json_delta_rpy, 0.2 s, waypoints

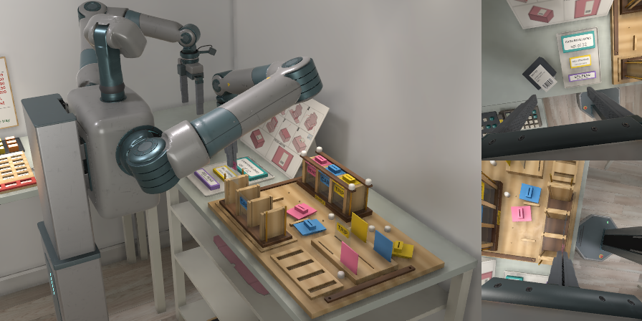R 426 65 206, 0 -11 -99, -100 0 0, 2. L 455 445 269, 0 0 -100, 0 -100 0, 128. Base. Camera -306 -1423 1040, 41 80 -45, 89 -46 -1

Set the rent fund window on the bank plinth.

{"right": {"position": {"x": -0.3, "y": 1.0, "z": -10.7}, "grip": 0.00}, "left": {"position": {"x": 0.1, "y": -0.1, "z": 0.1}, "rotation": {"roll": 0.1, "pitch": -0.1, "yaw": 0.0}}}
